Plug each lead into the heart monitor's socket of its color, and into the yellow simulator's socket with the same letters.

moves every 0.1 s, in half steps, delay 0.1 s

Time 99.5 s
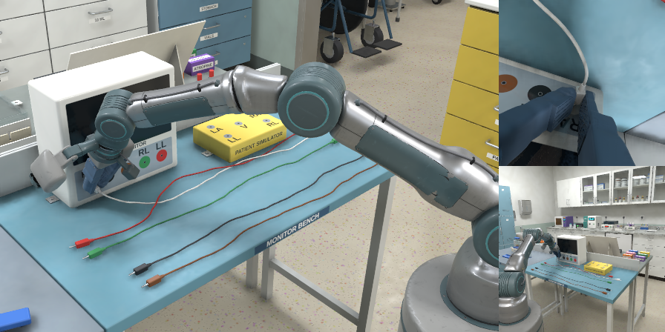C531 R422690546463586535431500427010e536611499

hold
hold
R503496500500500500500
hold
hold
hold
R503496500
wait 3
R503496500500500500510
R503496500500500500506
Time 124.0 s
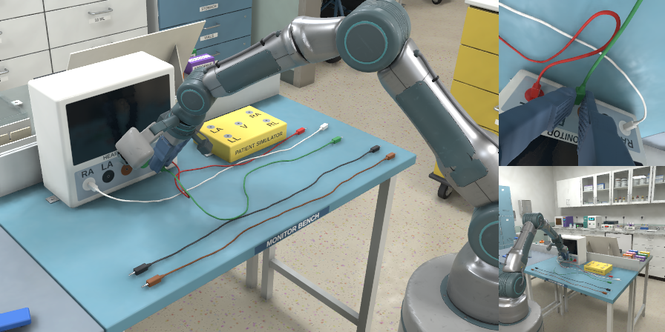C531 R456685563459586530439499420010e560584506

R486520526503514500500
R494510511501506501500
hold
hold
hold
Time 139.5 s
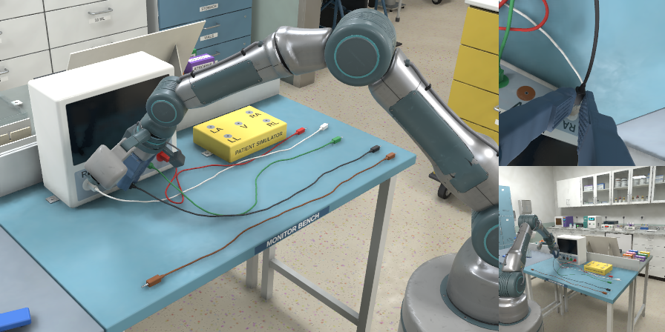C531 R441683540456587523451499413010e554587498

R474524547504536501500
R478526534501528501500
R485520521501516501500
R494508511501506501500
R500500503
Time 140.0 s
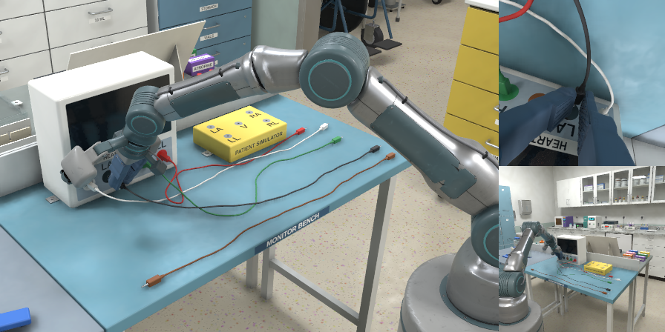C531 R435690550463586535432500426010e544598500

hold
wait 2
R500498503
R496496507500502500500
R494496509
R494496509
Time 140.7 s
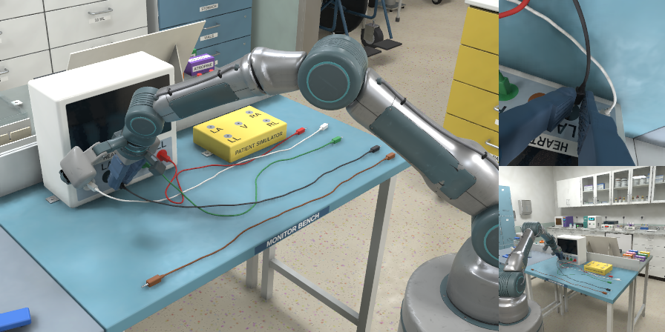C531 R435690551463586535432500427010e544599501

R496498507
R494496509
R494496509
R494496509
R496496507
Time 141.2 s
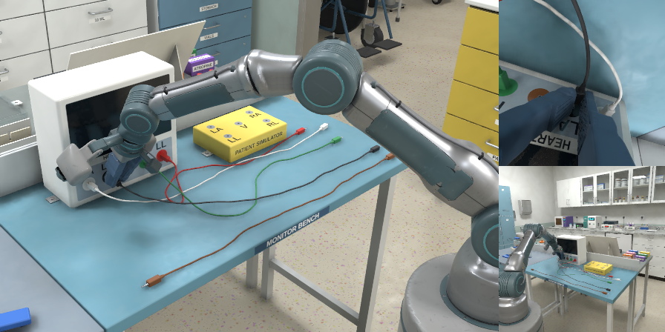C531 R432690553463586535432500427010e542602502

R496498507
R497496506
R497496503
hold
hold
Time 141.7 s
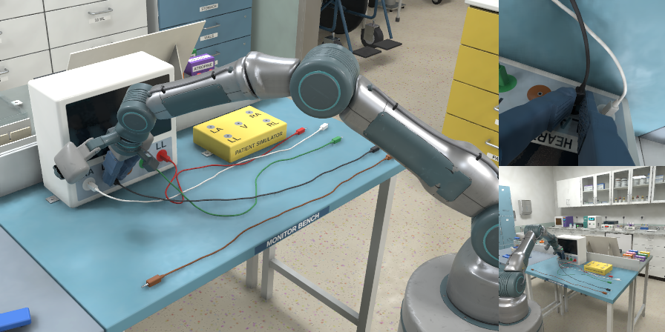C531 R431690555463586535431500427010e541604503

hold
R501496501500500503510
R501496501500500503506
hold
hold
R504500496
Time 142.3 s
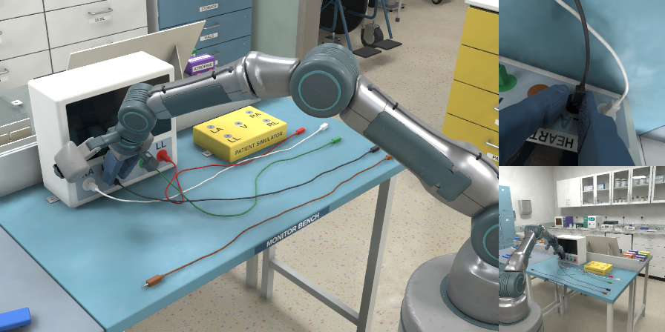C531 R431690555462586535431500427016e541604503

R507506490501500499500
R510510487500500497500
R513510490
R513506496
R508502497
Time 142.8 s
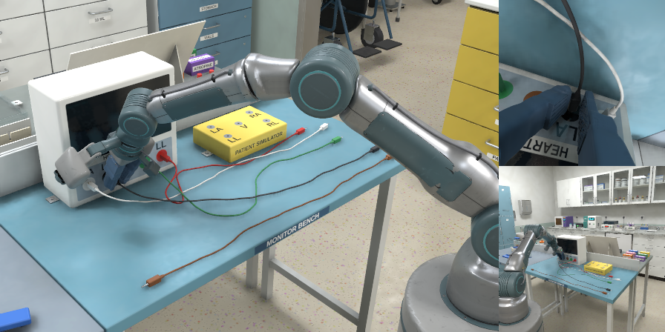C531 R432692553464586535431501427016e541603502

hold
hold
R503496500500500500484
hold
hold
hold
